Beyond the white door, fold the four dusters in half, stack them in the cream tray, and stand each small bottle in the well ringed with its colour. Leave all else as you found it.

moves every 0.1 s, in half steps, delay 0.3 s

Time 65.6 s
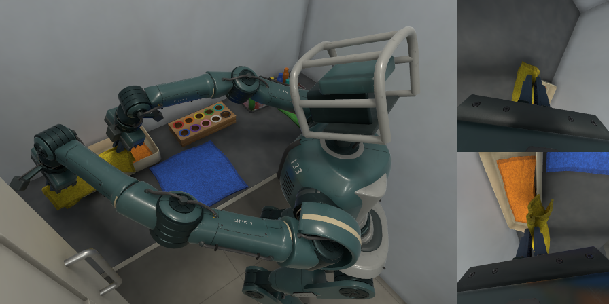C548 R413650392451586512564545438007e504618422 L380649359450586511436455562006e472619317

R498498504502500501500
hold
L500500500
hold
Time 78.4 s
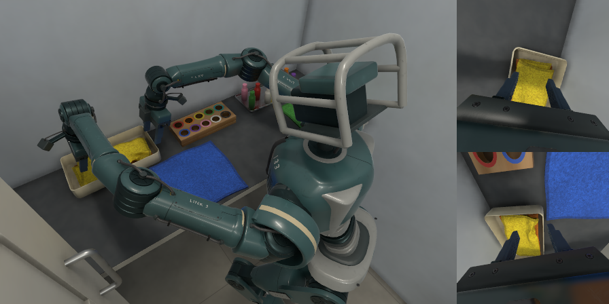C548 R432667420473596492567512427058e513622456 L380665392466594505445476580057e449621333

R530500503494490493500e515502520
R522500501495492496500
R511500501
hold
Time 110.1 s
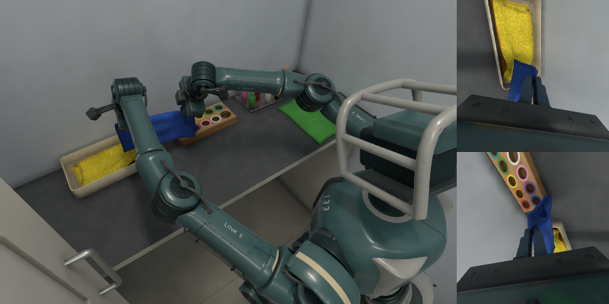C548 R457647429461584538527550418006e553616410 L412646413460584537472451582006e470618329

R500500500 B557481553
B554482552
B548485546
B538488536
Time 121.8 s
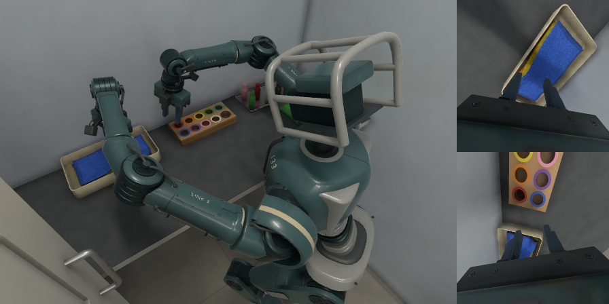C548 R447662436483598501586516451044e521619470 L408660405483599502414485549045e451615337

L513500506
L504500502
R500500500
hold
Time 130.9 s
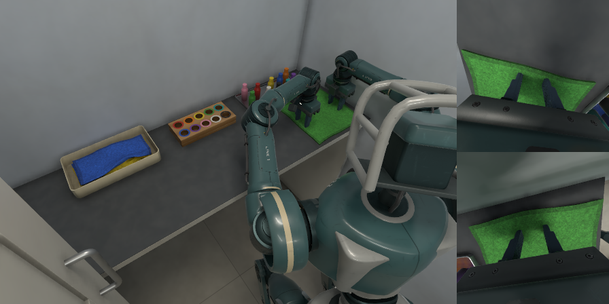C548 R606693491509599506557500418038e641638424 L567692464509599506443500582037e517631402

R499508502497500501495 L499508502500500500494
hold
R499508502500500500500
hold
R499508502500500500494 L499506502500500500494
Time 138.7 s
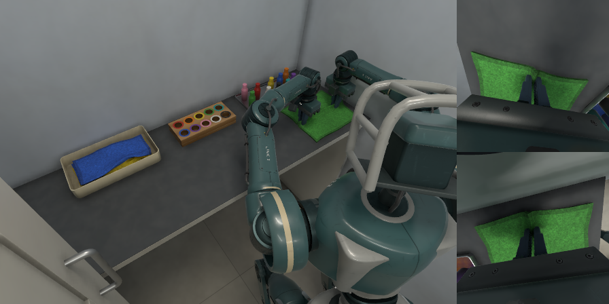C548 R605693491508599506557500418007e640639424 L567692464509599506443500582007e517631402

R497454497 L497454497
R496448494 L496448494
R494444493 L494444493
R493446492501502498500 L492446494
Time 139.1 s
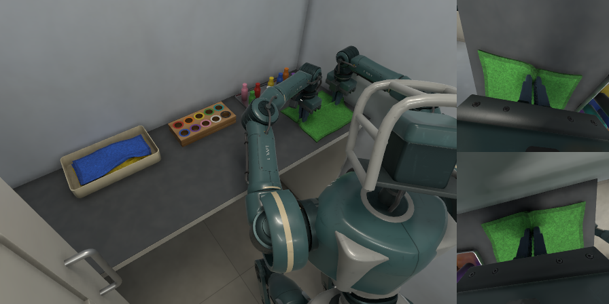C548 R605688491508599506557500418006e640637424 L567686464509599506443500582006e517629401

R493452492500504500500 L491452496499504502500
R493460492502508501500 L491460496501508503500
R491470491503514503500 L491470496503514503500
R489476491505520504500 L487476499505520504500
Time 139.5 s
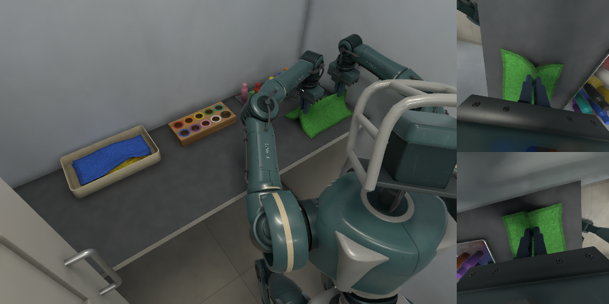C548 R604676489509599506556500417006e639631423 L566675463509599506443500582006e516624400

R486478487505522504500 L482480501505522504500
R483480484505522504500 L479478502505522504500
R478478481505522504500 L476478500504522506500
R475478478505522504500 L473480501504522506500
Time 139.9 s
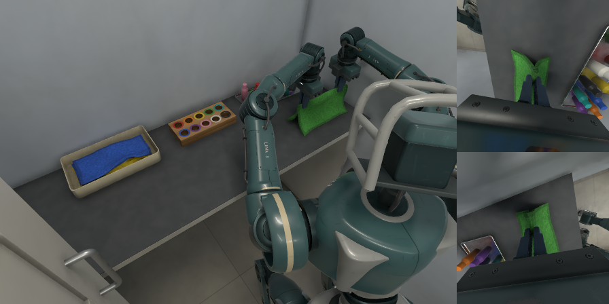C548 R602670488507599507548503412006e639627422 L564669462507600507452497588006e515620398

R474478475505522504500 L469480501505522504500
R470478473504522506500 L464478501505522504500
R468478470504522506500 L462476502505522504490
R467478467505522504500 L461478504504522506500
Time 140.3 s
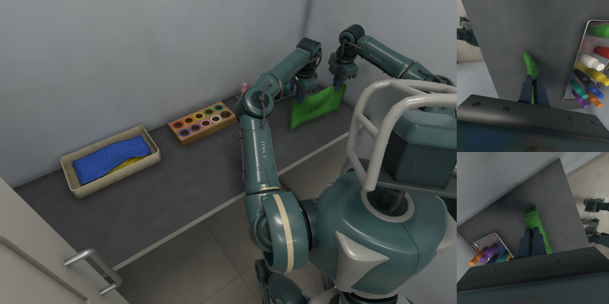C548 R598665483506599510533507406006e641625421 L559664462504599510467492594006e512618397

R465478466505522504500 L459480503504522506500
R463478465505520504500 L459478503505522504500
R463480465505520504500 L456478504505520504500
R464478464505520504500 L457480502505520504500
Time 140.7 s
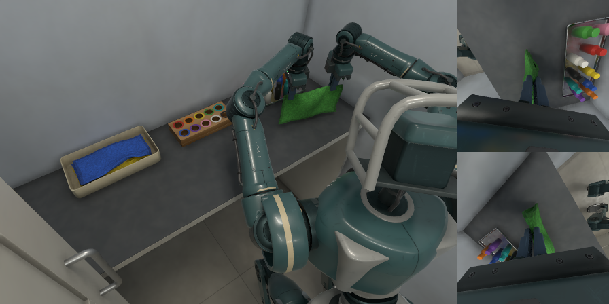C548 R590660476503599513514512402006e642622420 L550659463502599513486488598005e506615395

R464480464505518504500 L457480502505518504500
R463480465505518504500 L456480504505518504500
R461480465502518505500 L456480504505518504500
R461480465502518505500 L458480505505518504500
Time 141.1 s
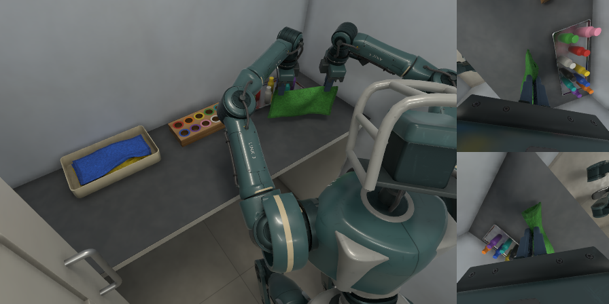C548 R582655468502599516499516401006e641618418 L540654463502599516501484599005e500614393

R464482464505518504500e483476490 L456480504505518504500
R466482464505516504500 L459482503502518505500
R468484470503514503500 L462484502503516503500
R472486474501512503500 L471486502503512503500
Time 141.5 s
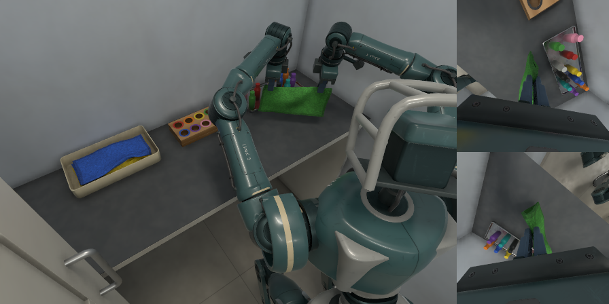C548 R574651460501598518485518403006e639615417 L531650464501598519515481597005e495613390

R480490482502510501500 L477490503501508503500
R488492488502506501500 L484492501501506503500
R494496493 L493498501502504501500
R499500497500502500500
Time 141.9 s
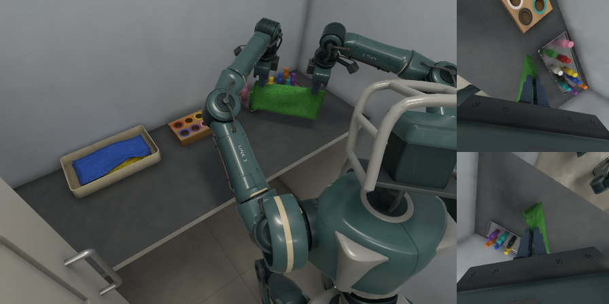C548 R567648454501598521475520405006e635611415 L523646465500598521525480595005e491612388

L500500500
hold
R500500500
hold
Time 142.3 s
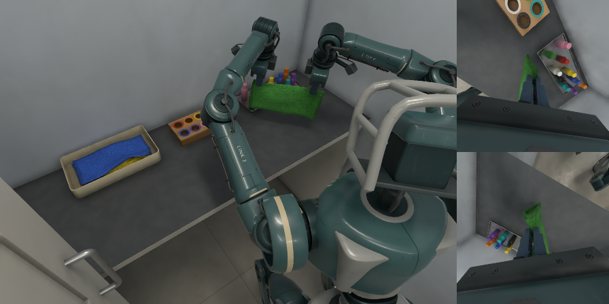C548 R566647453502598521472521406006e634610415 L522646465501598521528479594005e490612388

hold
hold
hold
hold
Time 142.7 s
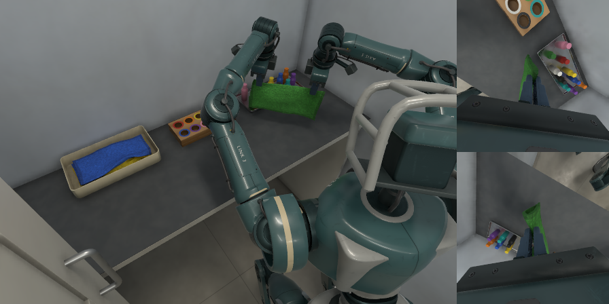C548 R566647453502598521472521406006e634610415 L522646465501598521527479594005e490612388

B501500502
B503500509
B507499520
B512499531
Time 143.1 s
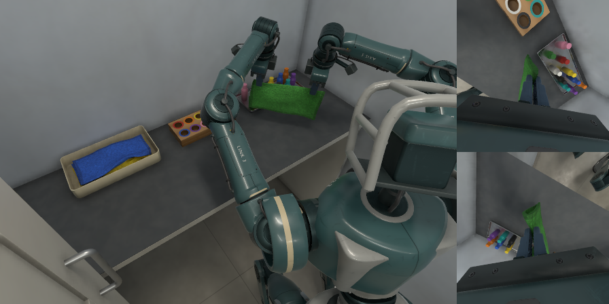C548 R566647453502598521472521406006e634610415 L522646465501598521527479594005e490612388

B516499541
B518499550
B521499559
B524499565
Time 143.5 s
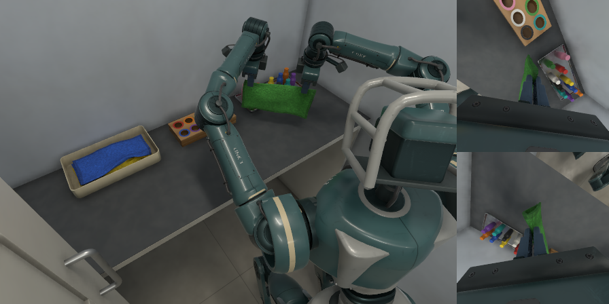C548 R557647455500598521479521404006e628610420 L512646464499598521521479596005e486612386

B526499570
B527499575
B529499578
B529499579
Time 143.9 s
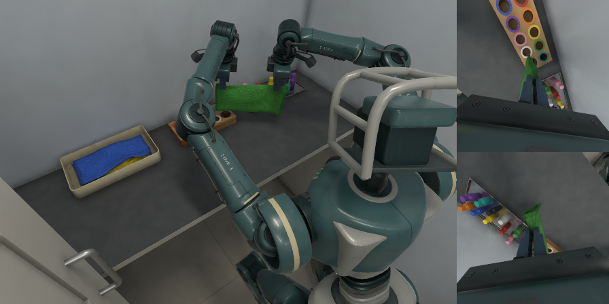C548 R532647459496598521497521402006e610610436 L486646459495598521503479598005e476612378

B529499579
B529499578
B528499575
B526499570
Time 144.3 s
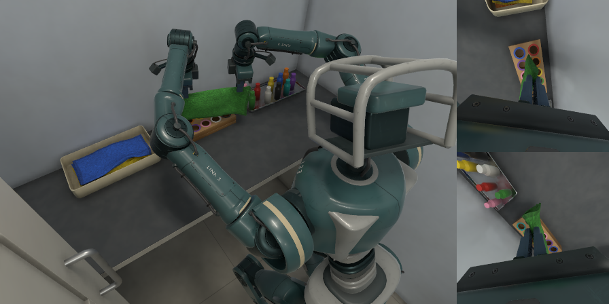C548 R503647457492598520517521404006e581610453 L458646448491598520483479596005e464612365

B523499564
B521499558
B518499550
B515499541
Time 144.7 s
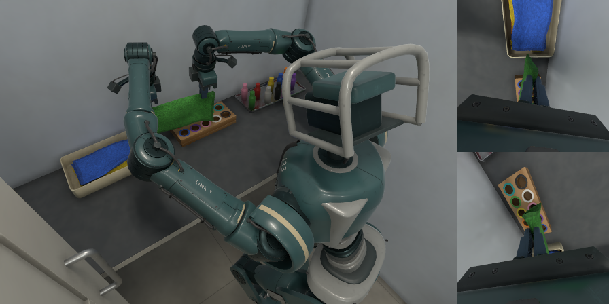C548 R470647447488598517540521411006e549610462 L428646427486598517460479589005e455612350

B511499531
B507499521
B504499510
hold
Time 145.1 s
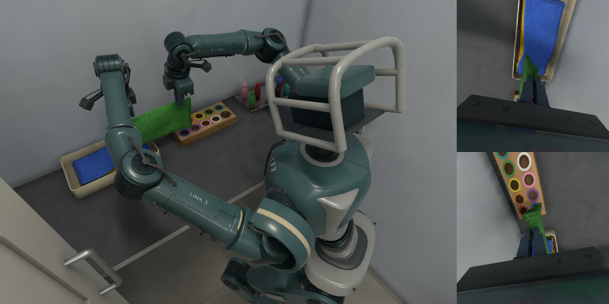C548 R452647438485598515553521418006e527610463 L414646412484598515447479582005e452612338

hold
hold
hold
hold
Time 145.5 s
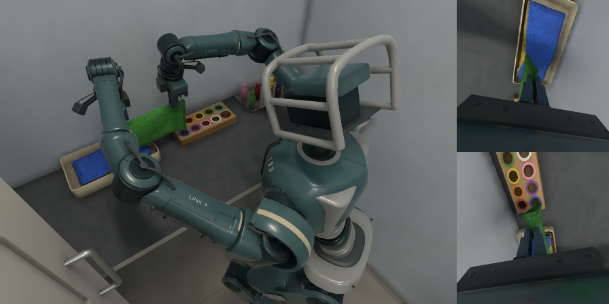C548 R449647436485598515555521419006e521610464 L412646409484598514445479581005e451612336

hold
hold
R492500498502500501500 L492500498
R484500497503500503500 L484500497501498503500
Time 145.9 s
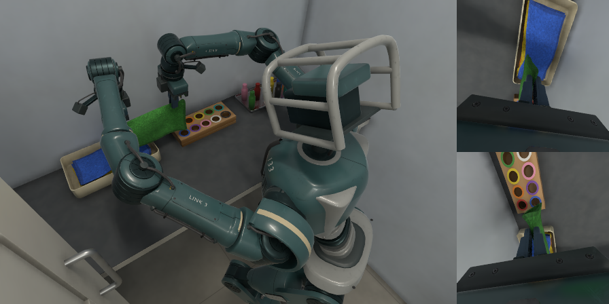C548 R449647436485598515555521419006e522610464 L412646409484598514445479581005e451612336

R475500493502498505500 L475500493504498506500
R468498492504498506500 L467498491506498507500
R459498490505498509500 L459498490505498509500
R452498489507498510500 L450498488507498510500
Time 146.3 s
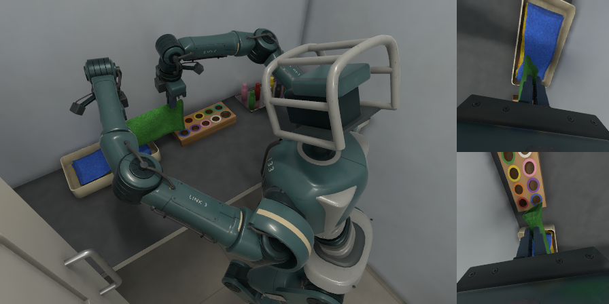C548 R447647435483597516554523419006e521610462 L409646409482597515445478581005e451612336

R449498487506498511500 L449498487506498511500
R449496486506498511500 L447498487508498512500
R449496487506498511500 L447498487508498512500
R448498489508498510500 L447496487507498510500
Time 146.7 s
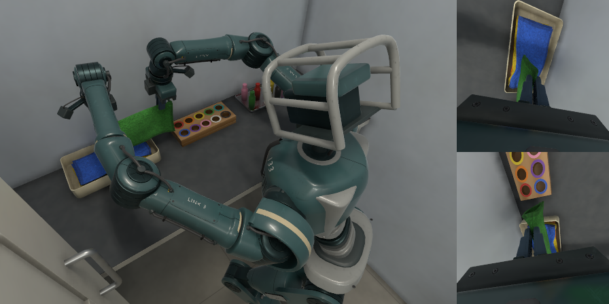C548 R438647433477595519554529421006e516610457 L400645406476595519446471579005e450613334

R449498487508498510500 L449496487506498511500
R450498488506498511500 L448498489508498512500
R450498488506498511500 L447498487508498512500
R450498490506498511500 L449496487507498510500
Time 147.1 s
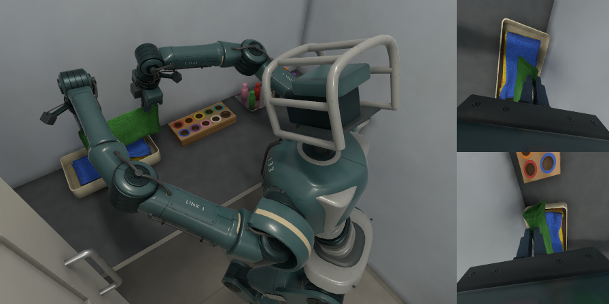C548 R426646430469592524553537424006e511611449 L389645403469592523447463577005e449615333

R456498491507498510500 L455496488507498510500
R464498492505498509500 L464498492505498509500
R472498494504498506500 L472498494503498508500
R482498496503500503500 L479498497
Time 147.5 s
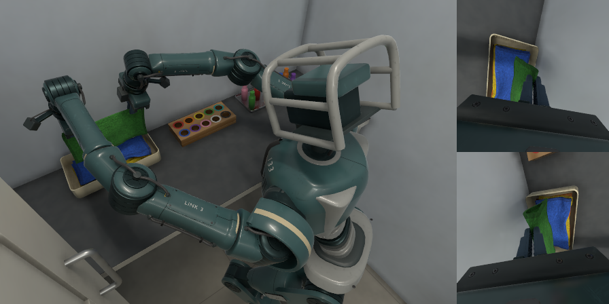C548 R415646428461588527551544426006e506614439 L378644401461588527449455574005e448617333

R492498498
L496500498
hold
R500500500
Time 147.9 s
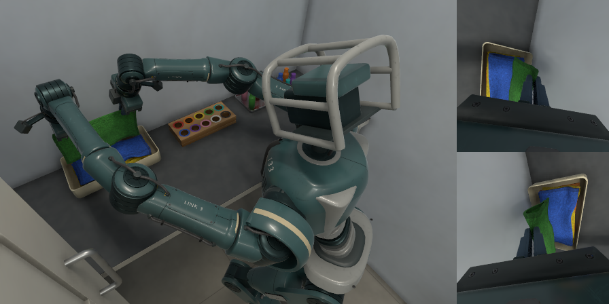C548 R410645426458586528550548428006e503616432 L372644400458586528451452572005e447619334

hold
hold
hold
hold
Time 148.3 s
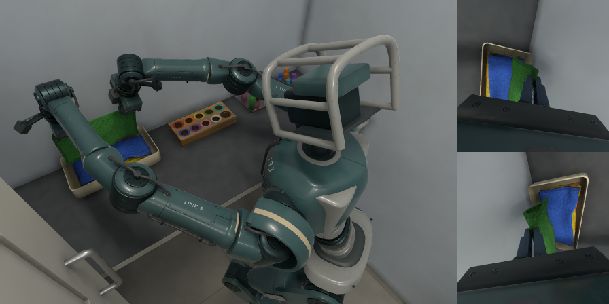C548 R410645426458586529549548428006e503617431 L372644400458586528451452572005e447619335

hold
R496502505503500503500 L496502505503500503500
R490504508506500505500 L490504508506500505500
R484508515508500506500 L484510515508500506500
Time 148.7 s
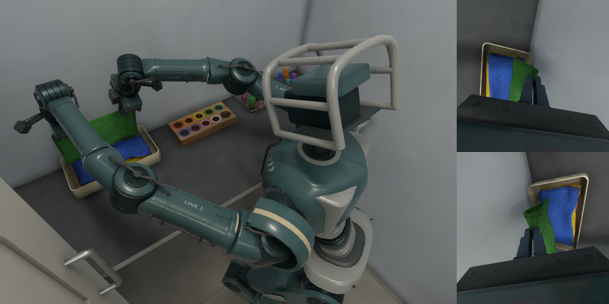C548 R410645426458586529549548428006e503617431 L372644400458586528451452572005e447619335

R481512518510500507500 L481512518512500508500
R480516519512500508500 L482514520514500509500
R481516518512500508500 L482516520514500509500
R485518517510500507500 L485520519510500507500
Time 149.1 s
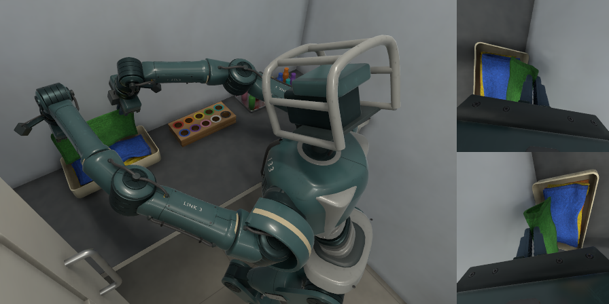C548 R408646428455583532548552430006e503617432 L370645401455584531452448571005e447620334

R488520516508500506500 L487520518506500505500
R490522517506500505500 L490520517506500505500
R491522516505500503500 L491522516506500505500
R492524512505500503500 L491526511505500504500
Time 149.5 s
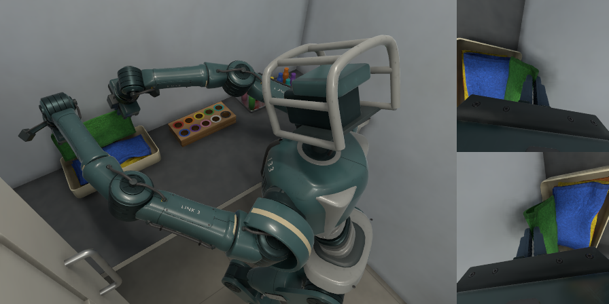C548 R404650433450578539545561435006e502619433 L366649406450578539455439565005e445623333

R495524506 L495526506504500502500
R501524498498500499500 L501526498500500500500
R508524488493500497500 L508524488494500495500
R513522482490500493500 L513520482490500493500
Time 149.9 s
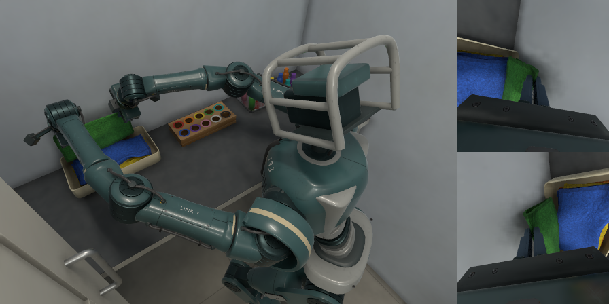C548 R402655435448575542543565437006e501622435 L364654409448575542457435563005e444626333

R516518479488500492500 L514518478488500492500
R515516476488500492500 L515516476488500492500
R515516476490500493500 L515518476488500492500
R514520478490500493500 L514520478488500492500
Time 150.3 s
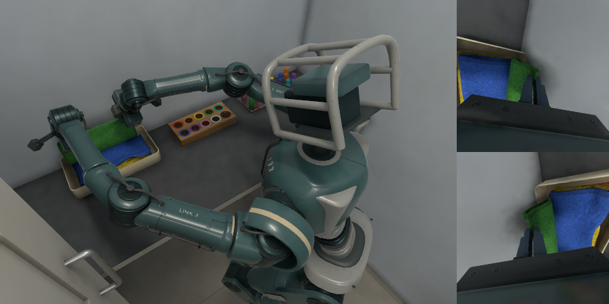C548 R403660433450578538545561434006e501623436 L366659407450578539455439565005e444628331

R514522480488500492500 L514522478488500492500
R514522480489500491500 L514522480488500492500
R514522480489500491500 L514524480489500491500
R514522480488500492500 L514524480489500491500
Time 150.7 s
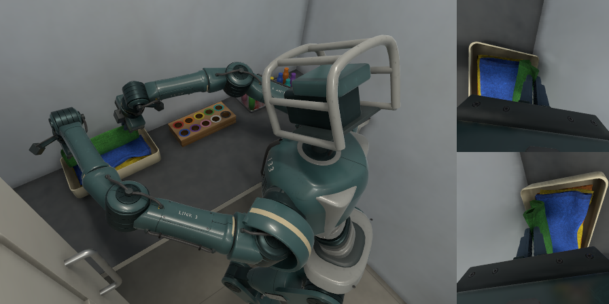C548 R407665428455584531548552429006e501624437 L369663401455584531452448571005e444627329

R513522482488500492500 L514524480488500492500
R513524482488500492500 L513522482488500492500
R513524482488500492500 L513522482488500492500
R513524482488500492500 L513524482488500492500
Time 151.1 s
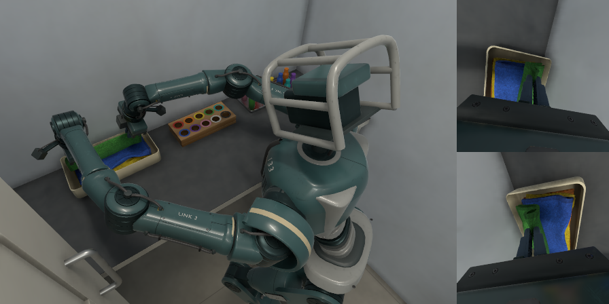C548 R410669424461589524551542425006e501625438 L372668397461589524449457575005e443628328

R513522482488500492500 L514524480488500492500
R513522482488500492500 L513524482488500492500
R513524482488500492500 L513524482487500490500
R513524482489500491500 L513524482487500490500
